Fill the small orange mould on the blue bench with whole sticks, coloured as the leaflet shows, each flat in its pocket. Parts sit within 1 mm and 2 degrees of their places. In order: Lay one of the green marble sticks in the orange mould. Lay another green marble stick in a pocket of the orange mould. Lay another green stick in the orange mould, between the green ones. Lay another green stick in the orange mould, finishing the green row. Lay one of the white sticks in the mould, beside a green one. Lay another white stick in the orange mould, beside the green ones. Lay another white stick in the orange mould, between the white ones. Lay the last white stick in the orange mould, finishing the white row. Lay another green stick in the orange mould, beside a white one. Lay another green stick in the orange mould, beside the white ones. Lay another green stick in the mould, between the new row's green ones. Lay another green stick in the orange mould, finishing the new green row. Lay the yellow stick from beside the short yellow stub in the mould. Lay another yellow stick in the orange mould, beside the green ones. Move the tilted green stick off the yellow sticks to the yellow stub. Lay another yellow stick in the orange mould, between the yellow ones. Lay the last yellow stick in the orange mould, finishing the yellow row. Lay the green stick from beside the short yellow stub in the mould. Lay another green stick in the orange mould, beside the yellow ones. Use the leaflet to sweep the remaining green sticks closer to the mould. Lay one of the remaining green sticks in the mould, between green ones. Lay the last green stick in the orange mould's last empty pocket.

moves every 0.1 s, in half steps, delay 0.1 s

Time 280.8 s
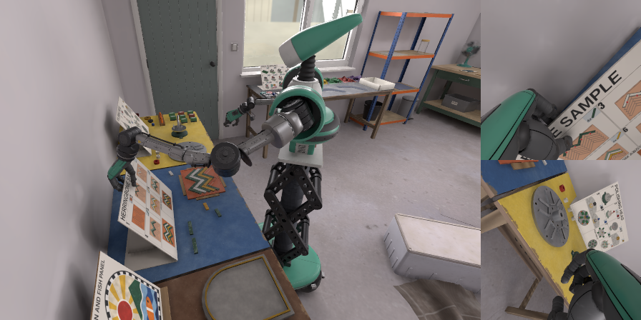C533 R492678622482589543408500461011t518529607i518565608m506544574r490540566l478539559e605622610 L401651428526597504595474515008t516468624i521445626m504446624r488447621l473442609e494608411

Lt499510500i500486500m500485501r500487500
Lt499504500m500491500r500491499l500490500
Lr500495500
Lt500499500
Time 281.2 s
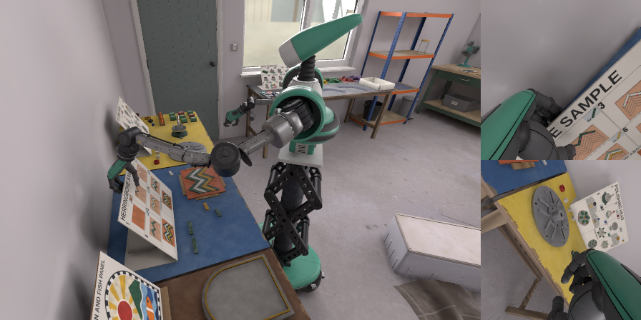C533 R492678622482589543408500461011t518529607i518565608m506544574r490540566l478539559e605622610 L401651428526597504595474515035t515479624i521429626m504429625r488431622l472428609e494608411

Lr500498500
hold
hold
L489478497
L476456493
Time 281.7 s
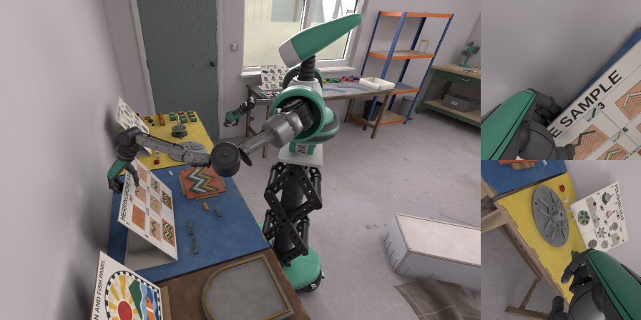C533 R492678622482589543408500461011t518529607i518565608m506544574r490540566l478539559e605622610 L401650428526597504595474515035t515478624i521429626m504428625r488428621l472426609e494608411

L467440491
L466440491
L473448492
L481462494
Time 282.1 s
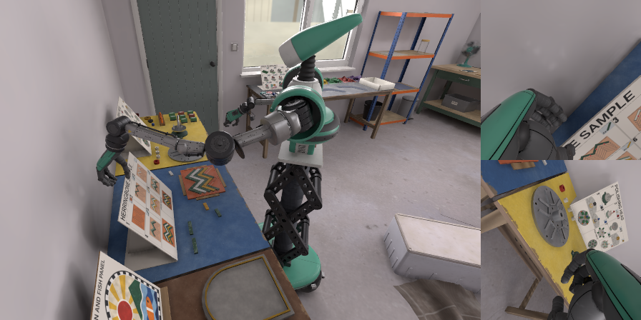C533 R492678622482589543408500461011t518529607i518565608m506544574r490540566l478539559e605622610 L395639426526596505595474515035t515478624i521429626m504428625r488428621l472426609e489601416

L491482496
L496494497
hold
hold
hold
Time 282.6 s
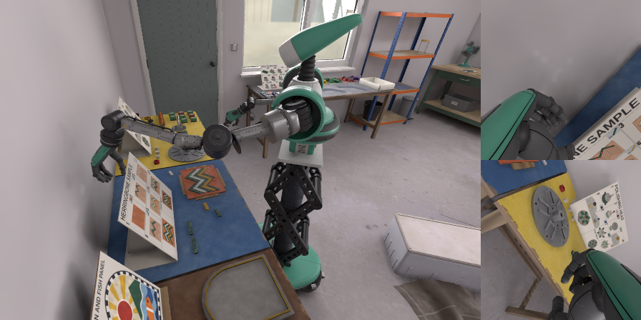C533 R492678622482589543408500461011t518529607i518565608m506544574r490540566l478539559e605622610 L393636426526597504595474515035t515478624i521429626m504428625r488428621l472426609e487597420

hold
hold
L500500500
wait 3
L516482505499504503500
L537464509500508504500
L561442512499514507500
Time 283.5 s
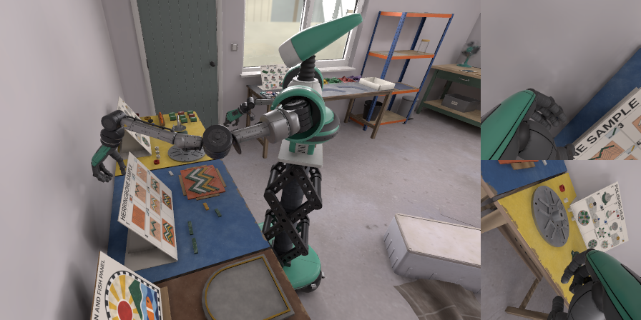C533 R492678622482589543408500461011t518529607i518565608m506544574r490540566l478539559e605622610 L394635426525597504596475514035t515478624i521429626m504428625r488427621l472426609e487598418

L579424516499518507500
L588416518499520507500
L588414518500520509500
L588416518502520508500
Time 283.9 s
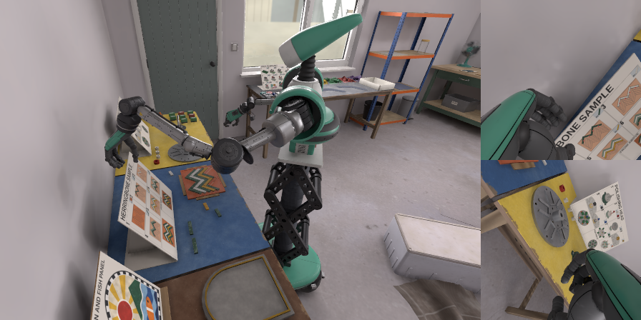C533 R492678622482589543408500461011t518529607i518565608m506544574r490540566l478539559e605622610 L410619430518598500598482501035t515478624i521429626m504428625r488427621l472426609e498601401

L588416518502520508500
L588416518501520506500e531476458
L588414518501520506500e528472464
L587414516502520508500
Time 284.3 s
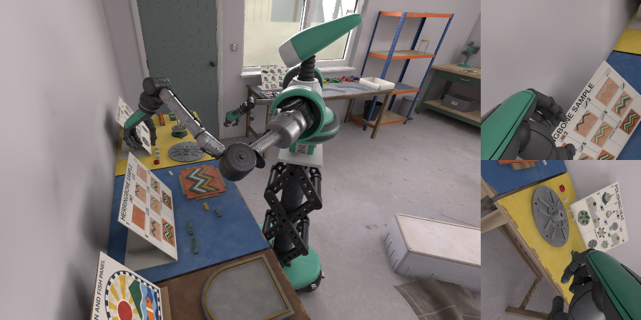C533 R492678622482589543408500461011t518529607i518565608m506544574r490540566l478539559e605622610 L427602434511599498599489488035t515478624i521429626m504428625r488427621l472426609e505597392

L585414517504520507500
L585416517504520507500e524466473
L585416517504520507500e523458476
L574428514504516507500e524456478
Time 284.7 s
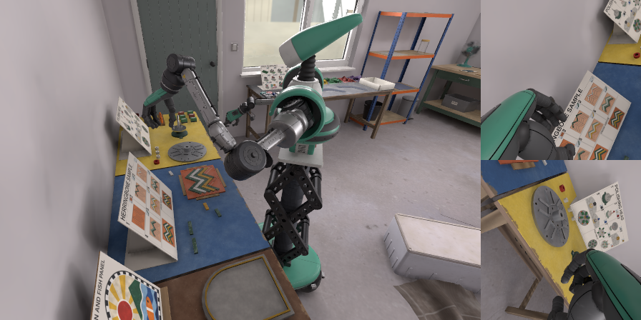C533 R492678622482589543408500461011t518529607i518565608m506544574r490540566l478539559e605622610 L442587437505600498597495475035t515478624i521429626m504428625r488427621l472426609e509593387

L561440512503514505500e520468482
L543460508502510504500e508480493
L528470505501506502500e498488501
L513484502502504499500
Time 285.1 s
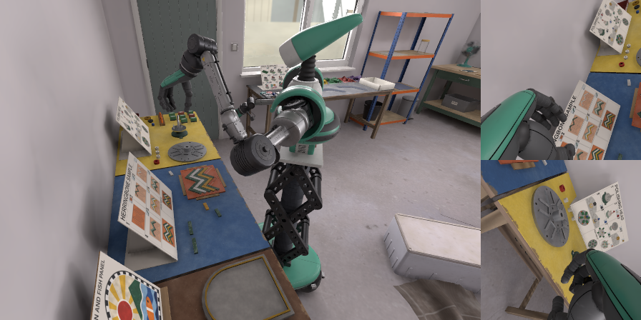C533 R492678622482589543408500461011t518529607i518565608m506544574r490540566l478539559e605622610 L456574440500600499594500466035t515478624i521429626m504428625r488427621l472426609e513586384

L504494500502502499500
hold
hold
B500501503
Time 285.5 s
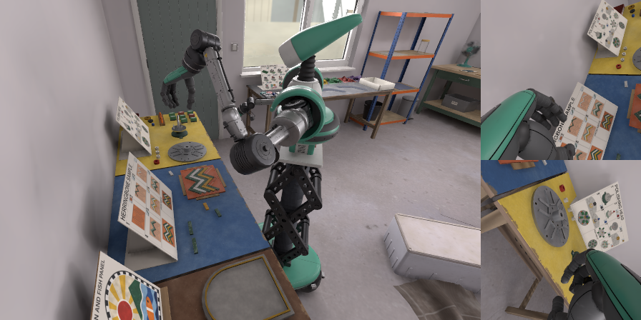C533 R492678622482589543408500461011t518529607i518565608m506544574r490540566l478539559e605622610 L457573440500600500593500464035t515478624i521429626m504428625r488427621l472426609e513586384

B498503512
B496505525
B495508538
B493511551
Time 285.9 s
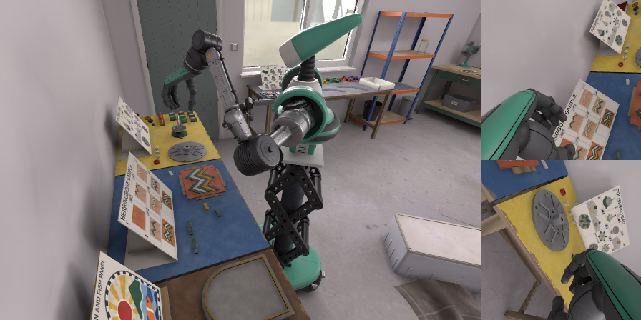C533 R486678616480589542410500457011t518529607i518565608m506544574r490540566l478539559e598622610 L460573433500600500595500469035t515478624i521429626m504428625r488427621l472426609e521586378

B491513562
B490514570
B490515575
B489516579
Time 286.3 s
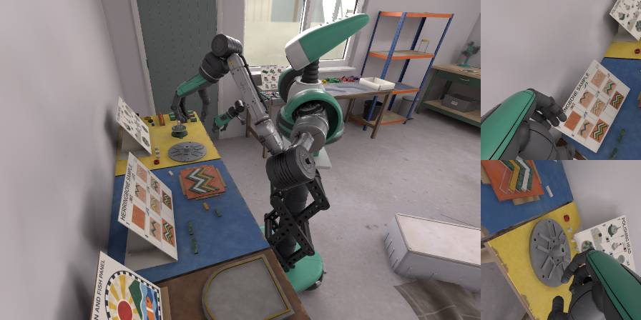C533 R469678592473589538419500441011t518529607i518565608m506544574r490540566l478539559e578622606 L476573407500600500599500487035t515478624i521429626m504428625r488427621l472426609e548586364

B488517580
B489516578
B490515572
B491514565
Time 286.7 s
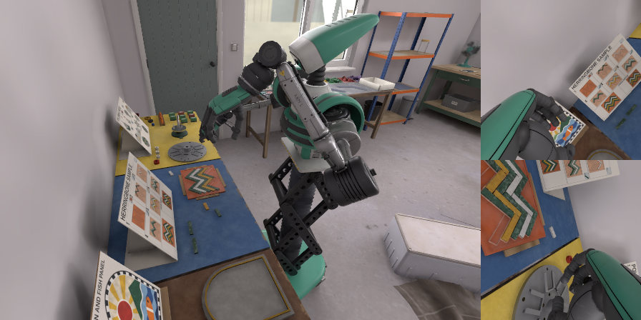C533 R454678563466589532432500426011t518529607i518565608m506544574r490540566l478539559e562622600 L498573383500600500600500506035t515478624i521429626m504428625r488427621l472426609e573586356

B492512556
B494509545
B496507532
B498504517
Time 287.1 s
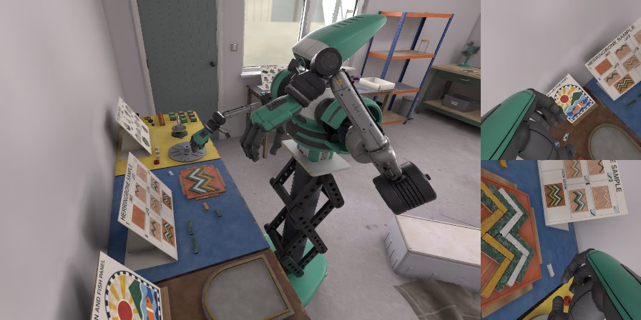C533 R447678536461588525446500416011t518529607i518565608m506544574r490540566l478539559e546622590 L522573366500600500597500524035t515478624i521429626m504428625r488427621l472426609e601586352

hold
hold
hold
hold
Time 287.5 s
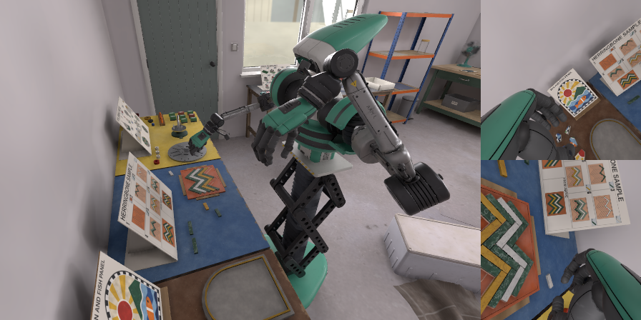C533 R446678533460589524448500415011t518529607i518565608m506544574r490540566l478539559e545622589 L524573365500600500597500526035t515478624i521429626m504428625r488427621l472426609e603586352

hold
hold
hold
hold
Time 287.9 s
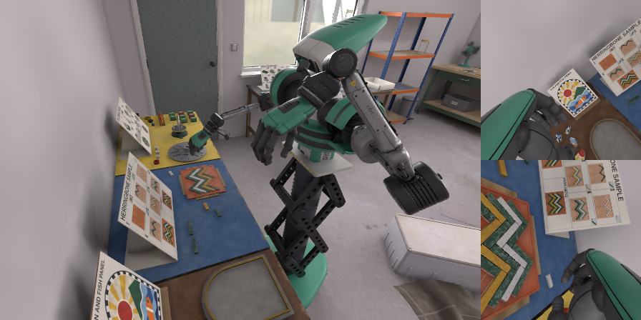C533 R446678533460588524448500415011t518529607i518565608m506544574r490540566l478539559e545622589 L524573365500600500597500526035t515478624i521429626m504428625r488427621l472426609e602586352

R502496478498504496500
R505496451495510491500
R507504414491516487500
R510516385487522484500
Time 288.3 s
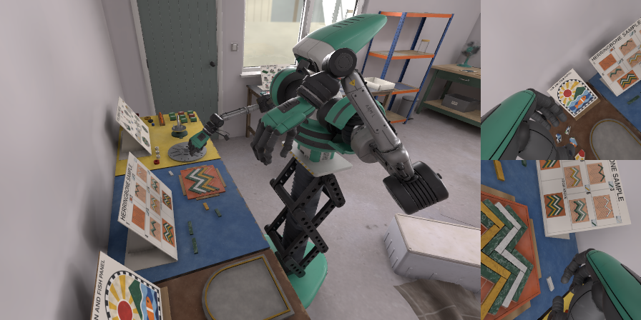C533 R447678527465591524444501417011t518529607i518565608m506544574r490540566l478539559e542628584 L524573365500600500597500526035t515478624i521429626m504428625r488427621l472426609e602586352

R510522369486524483500
R512524368484524484500
R511526371484524484500
R514528371482526485500
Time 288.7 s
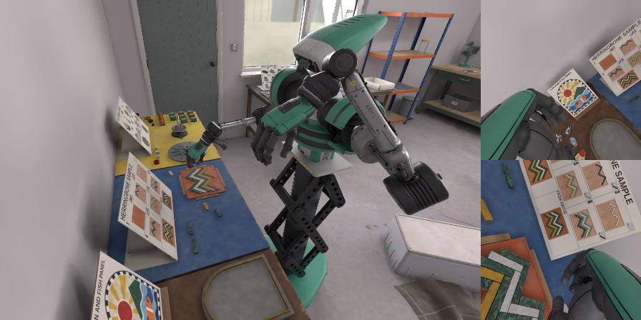C533 R450682504479596520432500426011t518529607i518565608m506544574r490540566l478539559e537640569 L524573365500600500597500526035t515478624i521429626m504428625r488427621l472426609e602586352

R515526373482526485500
R515528373481524486500
R513528374480524488500
R513528374480524488500
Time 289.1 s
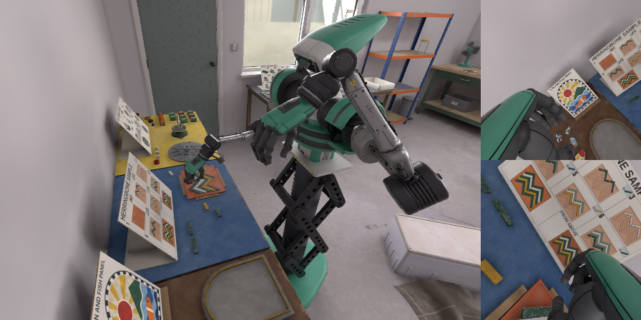C533 R453689474494599509419501442011t518529607i518565608m506544574r490540566l478539559e534650541 L524573365500600500597500526035t515478624i521429626m504428625r488427621l472426609e602586352

R515528373480524488500e482502417
R515528373478524489500e462486439
R514530376477526492500e452476449
R514530380477524492500e455472443
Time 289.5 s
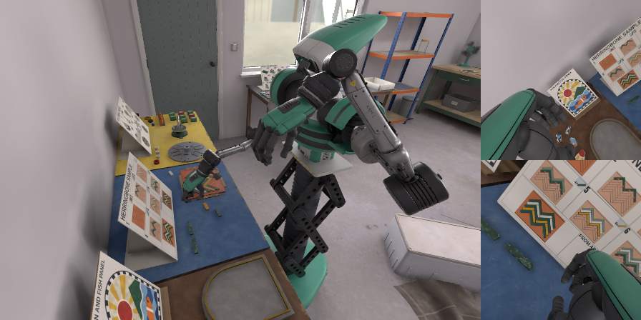C533 R456694450503600497411501455011t518529607i518565608m506544574r490540566l478539559e530650529 L524573365500600500597500526035t515478624i521429626m504428625r488427621l472426609e602586352

R511528396481522494500e474478437
R508526418484518495500
R507524446489512497500
R504522470493506499500
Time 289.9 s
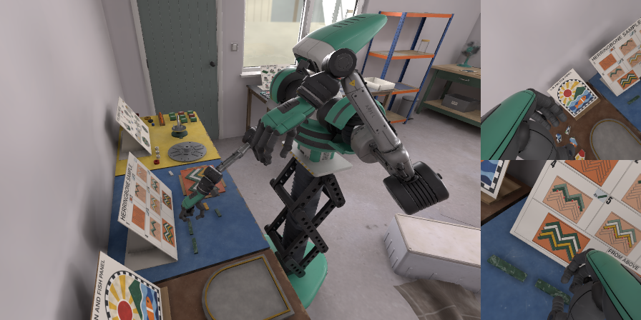C533 R459700427506598483405500469011t518529607i518565608m506544574r490540566l478539559e525645515 L524573365500600500597500526035t515478624i521429626m504428625r488427621l472426609e602585352

R501514490
hold
hold
hold
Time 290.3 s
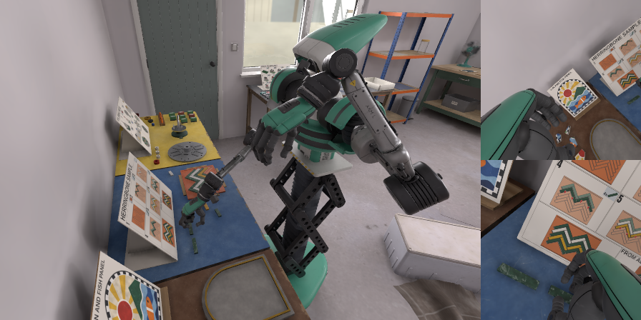C533 R459703423506598480404500471011t518529607i518565608m506544574r490540566l478539559e526645512 L524573365500600500597500526035t515478624i521429626m504428625r488427621l472426609e602585352

hold
R500500500
R504504482
R512512450499500498500e488480457
R517518427e478464439
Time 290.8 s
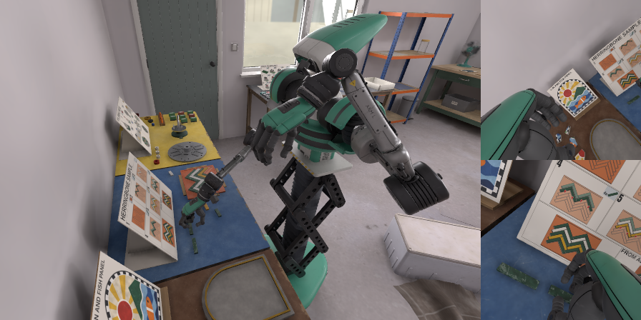C533 R460703422506598480404500471011t518529607i518565608m506544574r490540566l478539559e526645511 L524573365500600500597500526035t515478624i521429626m504428625r488427621l472426609e602585352

R517522422500498500500e477454428
R510522440e485456435
R506522465e492468452
R504520486e496480472
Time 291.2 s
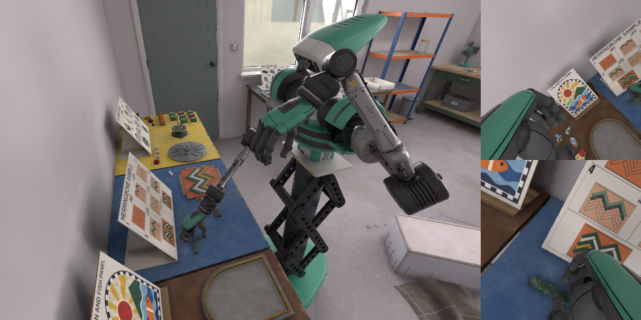C533 R463708408506598480404500471011t518529607i518565608m506544574r490540566l478539559e522636497 L524573364500600500597500526035t515478624i521429626m504428625r488427621l472426609e602585352

R503514496e497490486
R500506500
R498502501
hold
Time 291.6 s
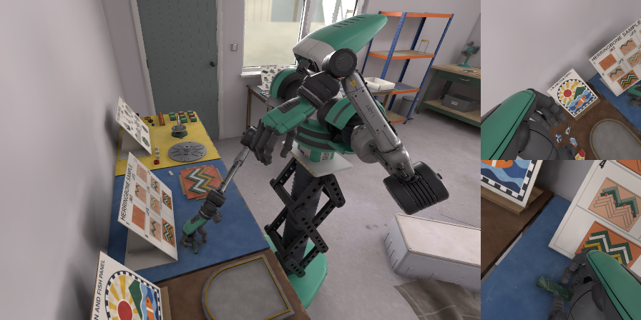C533 R463711406506598480404500471011t518529607i518565608m506544574r490540566l478539559e521633493 L524573365500600500597500526035t515478624i521429626m504428625r488427621l472426609e602586352

hold
hold
Rt500505500i501495500
hold
R500498500i501495500
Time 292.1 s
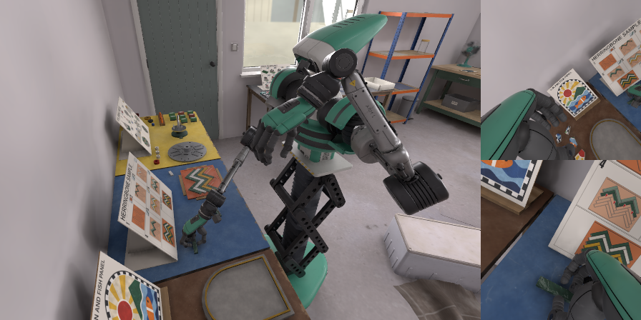C533 R463711406506598480404500471007t518531607i518563608m506544574r490540566l478539559e521633493 L524573365500600500597500526035t515478624i521429626m504428625r488427621l472426609e602586352

Ri500495500
Rt500501500i500495500
Rt500498500i500499500
Rt500501498i500498498m500500499r500500499
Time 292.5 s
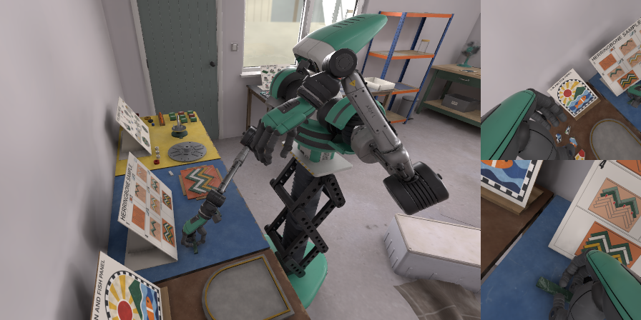C533 R463711406506598480404500471003t518532607i518558608m506544574r490540566l478539559e521633493 L524573365500600500597500526035t515478624i521429626m504428625r488427621l472426609e602586352

Rt500504497i501497497m500500497r500500497l500500497
Rt500506497i501494497l501500497
Rm500500497r500500497
Rm500500497r500500497l501501498
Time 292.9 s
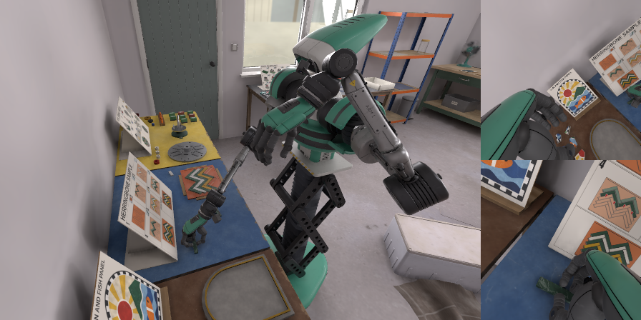C533 R463711406506598480404500471003t518533607i518559608m506544571r490540563l479540557e521633493 L524573365500600500597500526035t515478624i521429626m504428625r488427621l472426609e602586352

Rm500500497l500500498
Rm500500497r500500497l500500498
Rm500500497r500500497l500500498
hold
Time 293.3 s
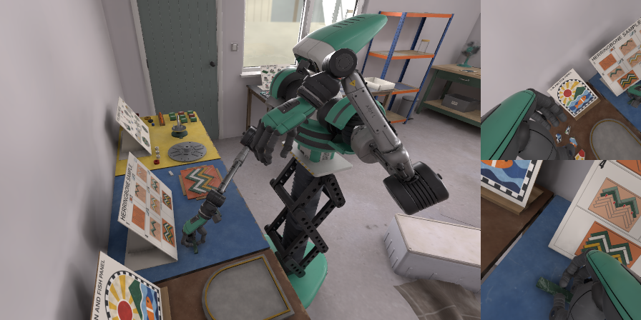C533 R463711406506598480404500471003t518533607i518558608m506544567r490540559l479540554e521633493 L524573365500600500597500526035t515478624i521429626m504428625r488427621l472426609e602586352

R500496500m500500497r500501498l500501498e493496504
R500490500e487496509
R498476505500502500500e481502524
R503460514m500501498r499501499l500501499e482512542
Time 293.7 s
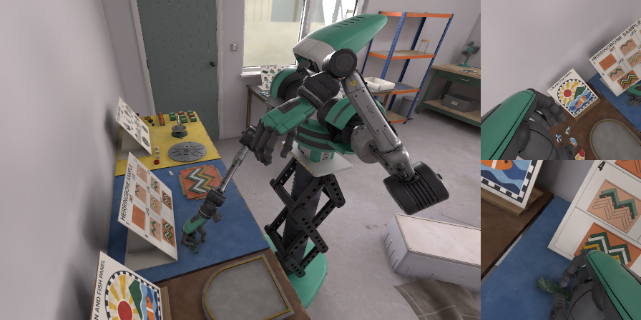C533 R463709406506598480404500471003t518533607i518558608m506544564r491541558l478541552e519633496 L524573365500600500597500526035t515478624i521429626m504428625r488427621l472426609e602586352

R505454543501508502500e487528571
R509460584501518502500
R513476619502524504500r500501499
R514486629502526504500
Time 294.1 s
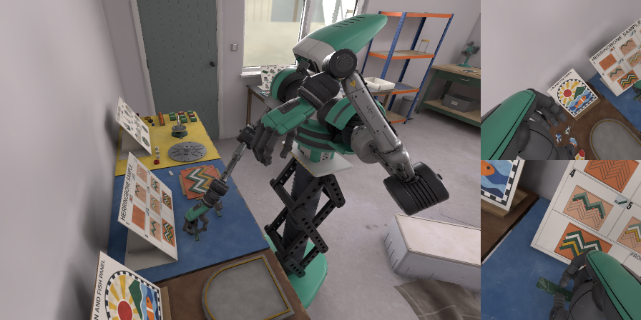C533 R464701418503598480402499479004t518533607i518558608m506545563r490541557l478542551e517638508 L524573365500600500597500526035t515478624i521429626m504428625r488427621l472426609e602586352

R515494631502526504500
R514494629502528504500e520516608
R514496629505528504500e520506603
R513496628505526504500e524500598
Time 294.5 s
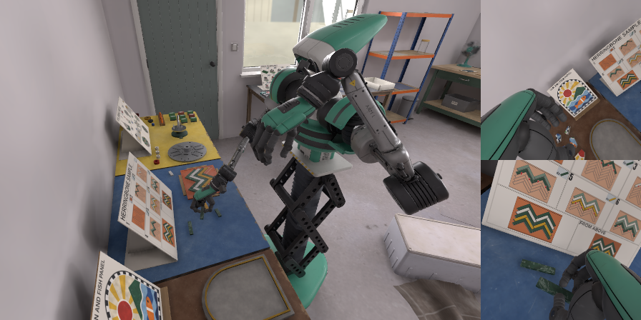C533 R467699444496598481400495498004t518533607i518558608m506545563r490542556l478542551e521644532 L524573365500600500597500526035t515478624i521429626m504428625r488427621l472426609e602586352

R512498630505526504500e528494596
R512498630504528503500e529488594
R512496630504528503500e528480589
R514496629505528504500e529474587
